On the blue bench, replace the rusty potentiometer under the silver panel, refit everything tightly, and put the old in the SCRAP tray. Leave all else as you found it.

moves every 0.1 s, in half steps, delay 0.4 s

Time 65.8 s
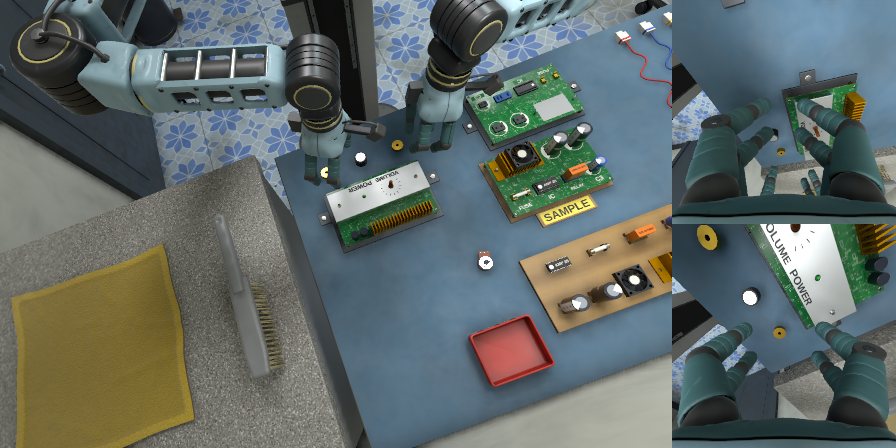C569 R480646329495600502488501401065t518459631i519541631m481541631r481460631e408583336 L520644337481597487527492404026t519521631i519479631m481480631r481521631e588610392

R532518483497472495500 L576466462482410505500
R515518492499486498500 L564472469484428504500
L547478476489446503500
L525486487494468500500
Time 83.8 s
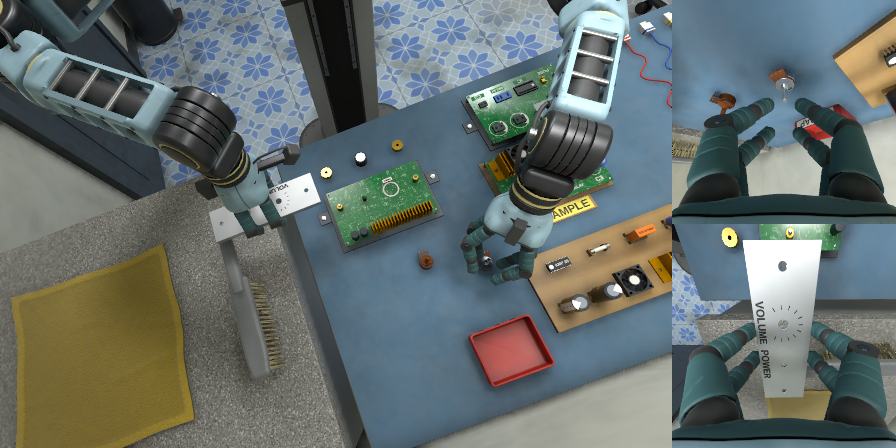C569 R450636306500600500533500406050t518466631i519533631m481533631r481466631e383579345 L538654284475587457587501451020t518519631i519483631m481482631r481518631e576613380

Lt500501501i500498501m500498501r500502501
Lt500501500
Lt500496500i500503501m500503501r500498501
hold
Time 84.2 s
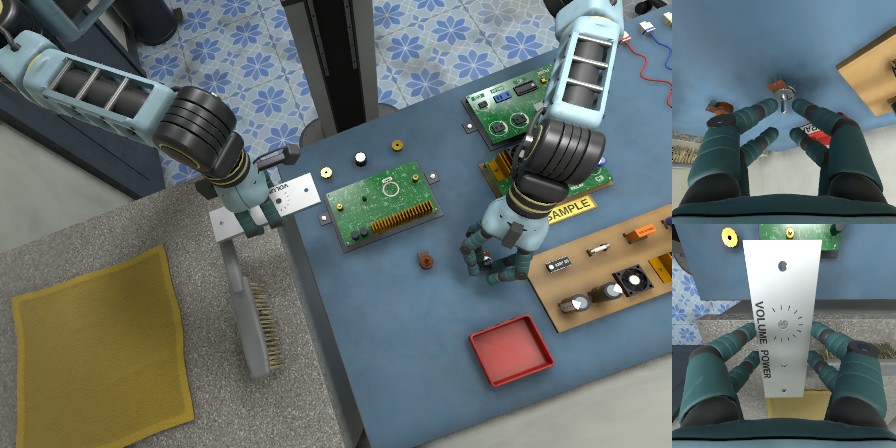C569 R450636306500600500533500406050t518466631i519533631m481533631r481466631e383579345 L538657284475587457587501451013t519515631i519486630m481486630r481514630e576614380

Lm500505500r500496500
Lt500496500i500505500m500505500r500495500
Lt500496500i500505500m500505500
Lt500496500i500505500m500505500r500496500
Lt500501500i500500499m500504500r500495500
Li500500499
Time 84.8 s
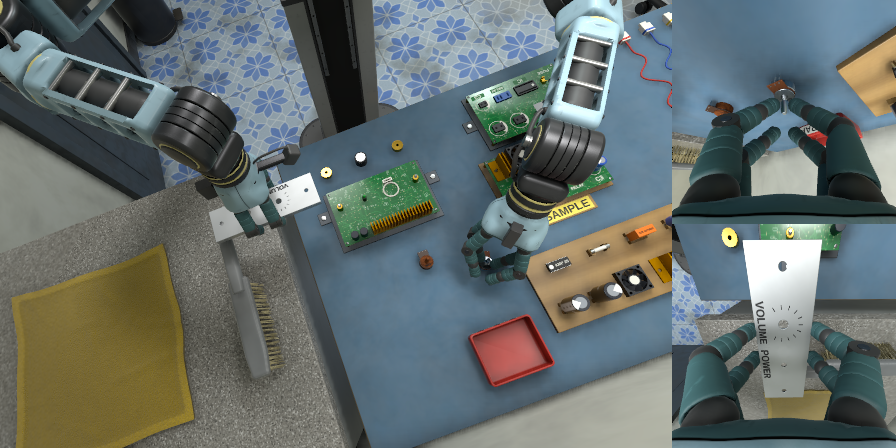C569 R450636306500600500533500406050t518466631i519533631m481533631r481466631e383579345 L538657284475587457587501451006t519511631i519489631m481490631r481512631e576614380

Lt500496499i500506498m500504498r500497499
Lt500492497i500512496m500509495r500493496
Lt500492497i500513495m500511494r500491495
L499496502m500510495
